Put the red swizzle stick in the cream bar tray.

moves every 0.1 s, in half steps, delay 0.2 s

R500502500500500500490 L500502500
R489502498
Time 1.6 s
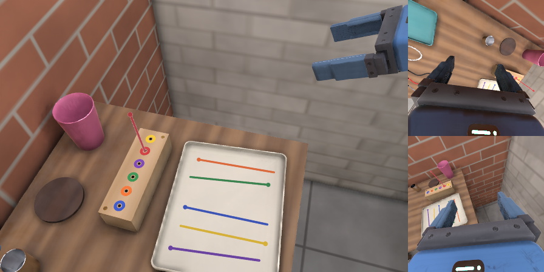C554 R543589354422550538546504589094e618566257 L434592266483597519509483598094e507563213

R474504494500498498481
R452506487501494494500
R432508481500490490474
R414508477499486486500
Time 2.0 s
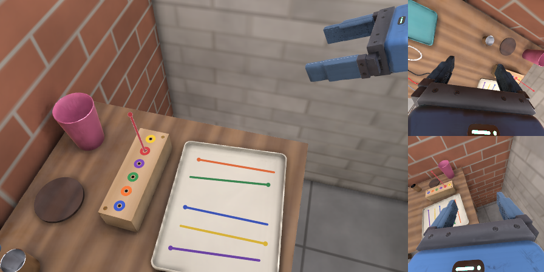C554 R535589352423553536544502590069e617566259 L435592266483597519509482598094e507563213

R403508472498482482491
R398506469497480480500
R398506471497480480490
R398506471497480480500
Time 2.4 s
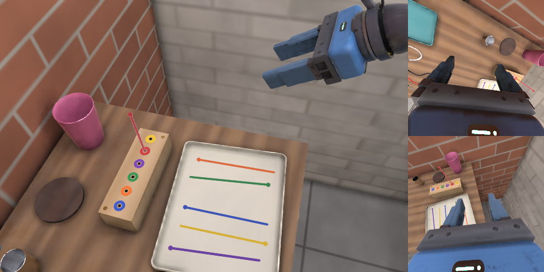C554 R516591346426562527533499594055e608564268 L434592266483597519509483598094e507563213

R398506469497478480491
R400510470495476481500
R402514470495472481500
R410518474495472481500
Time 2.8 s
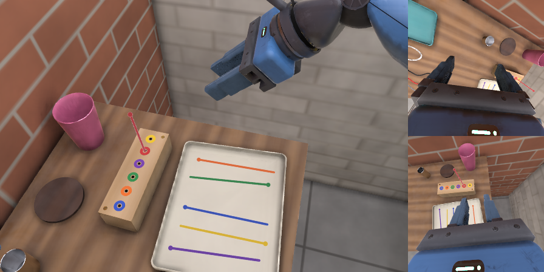C554 R491593339434574511514497599036e592558279 L434592266483597519509483598094e507563213

R423524479496474482500
R445526484497482486500
R467524491499490494500
R485516497
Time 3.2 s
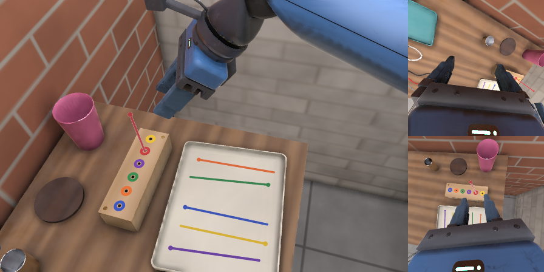C554 R476597335442582499498500600036e574546287 L434592266483597519509483598094e507563213

R496506499
hold
hold
hold
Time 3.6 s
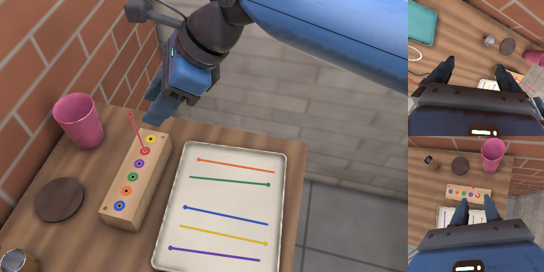C554 R474599335442582498496500600036e572544288 L434592266483597519509482598094e507563213

hold
R500504500
R500504500
hold
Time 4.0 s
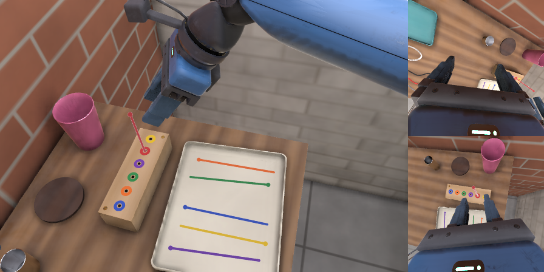C554 R474599335442582498496500600036e572544288 L434592266483597519509482598094e507563213

hold
R500504500
R494510501
R490518500500500498500
R483528498
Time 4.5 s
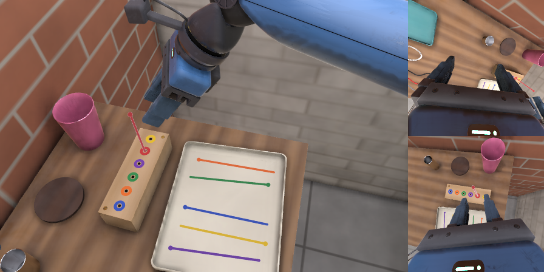C554 R473600335442582498496500600036e571543289 L434592266483597519509482598094e507563213

R477534497
R479532499
R484526500
R488520501
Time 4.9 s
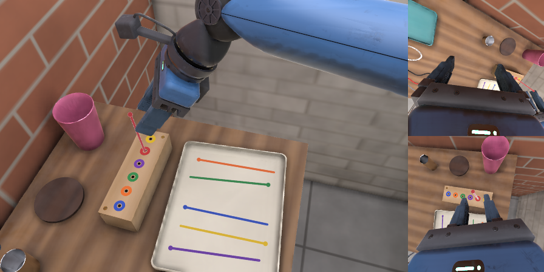C554 R469606335443582498496500600036e566537291 L434592266483597519509482598094e507563213

R492514500
R496508499
hold
R500502500
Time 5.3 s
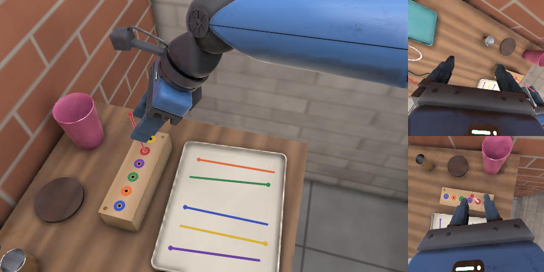C554 R467609335443582498496500600036e562533293 L434592266483597519509482598094e507563213

R500502500498500500464
hold
hold
hold
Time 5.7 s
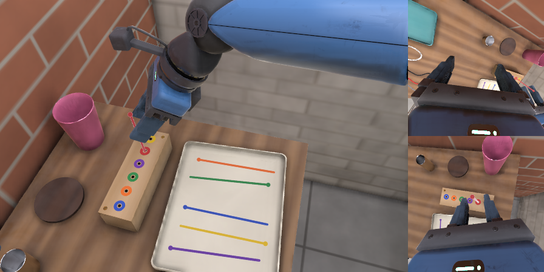C554 R467609335443582497496501600036e562532294 L434592266483597519509482598094e507563213

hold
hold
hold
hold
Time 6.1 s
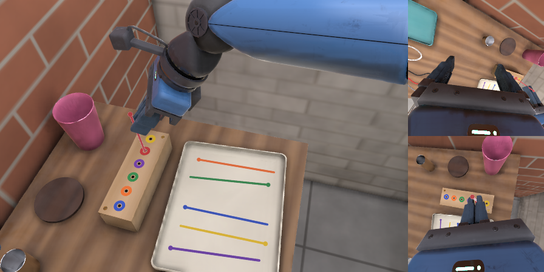C554 R467609335443582497496501600003e562532294 L434592266483597519509482598094e507563213

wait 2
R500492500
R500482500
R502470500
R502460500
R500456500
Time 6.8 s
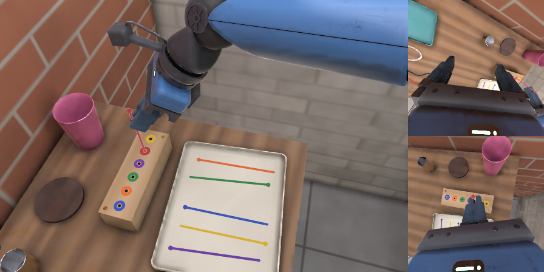C554 R467605335443582497496501600004e564535292 L434592266483597519509482598094e507563213

R500458500
R500470500
R500482500
R500492500
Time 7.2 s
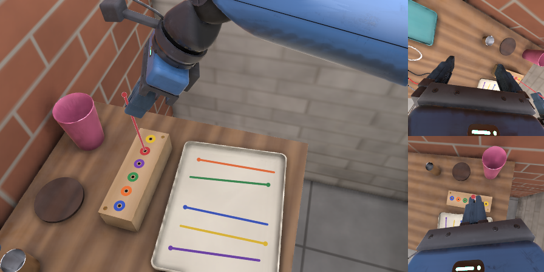C554 R467596335443582497496501600003e566538291 L434592266483597519509482598094e507563213

hold
hold
R515500492504496501500
R531500484510488500500
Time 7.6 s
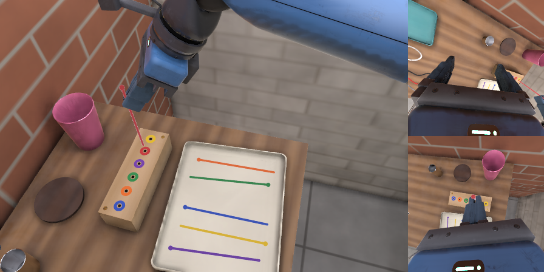C554 R467595335443582497496501600003e566538291 L434592266483597519509482598094e507563213

R548506476523474501500
R557510472533458500500
R561516471539448501500
R556520474546440501500
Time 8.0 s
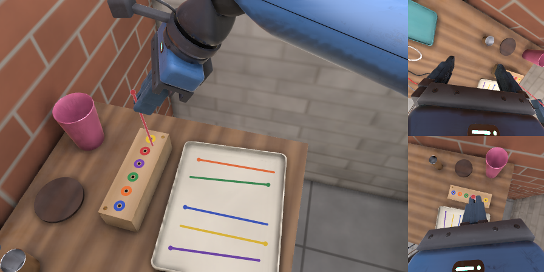C554 R477595330443582500477485596003e576548284 L434592266483597519509482598094e507563213

R550524478549438501500
R544524479549438501500
R540524480549438501500
R539524481549438501500
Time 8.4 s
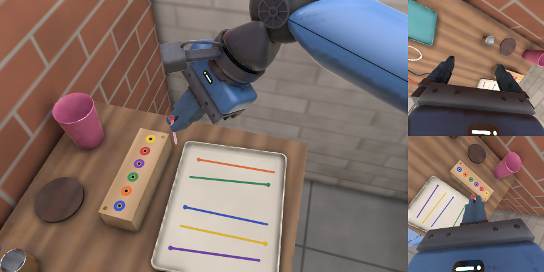C554 R487599326442581503443457570003e587557276 L434592266483597519509482598094e507563213

R539526481549438501500
R537528481551438500500
R535530483552438502500
R531530484552440504500
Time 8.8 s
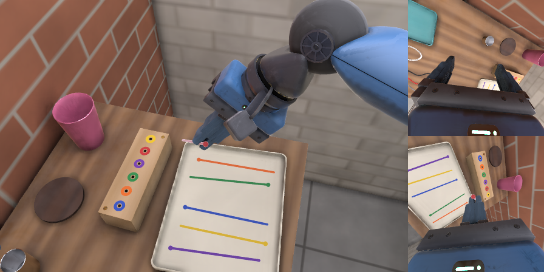C554 R495604321440580505422440517003e596561270 L434592266483597519509482598094e507563213

R530530487554442503500
R528532487556442503500
R526532488557444505500
R524534488559446504500
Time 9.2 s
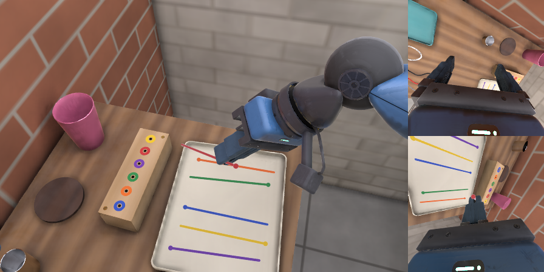C554 R502610318435575509429444458003e605564264 L434592266483597519509482598094e507563213

R520538489561448504500
R520544491561448504500
R520556491557454505500
R517564492550462504500
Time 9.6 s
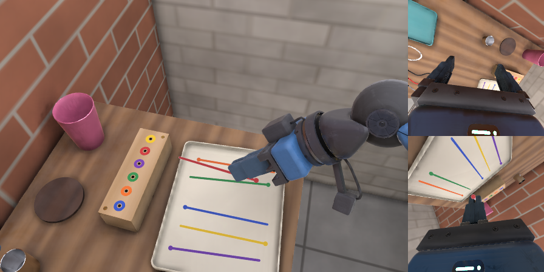C554 R507618316428568513458472414003e612566259 L434592266483597519509482598094e507563213

R511566495533478502500
R506556499515492501500
R502540500
R502524500500498500500
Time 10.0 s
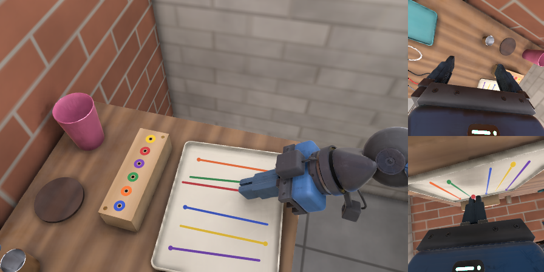C554 R510631314423562516479499402003e613566258 L434592266483597519509482598094e507563213

hold
hold
R500502498
hold
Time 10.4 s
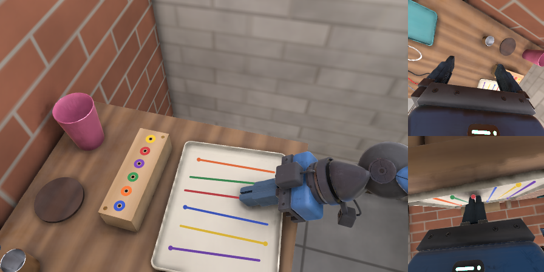C554 R511635314423562515480500402003e612566259 L434592266483597519509482598094e507563213

hold
hold
R500502500500500500517
hold
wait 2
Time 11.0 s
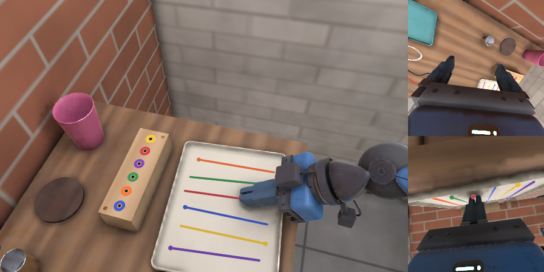C554 R510635314423562515480500402003e612566259 L434592266483597519509482598094e507563213

hold
hold
R500494500
R502478500
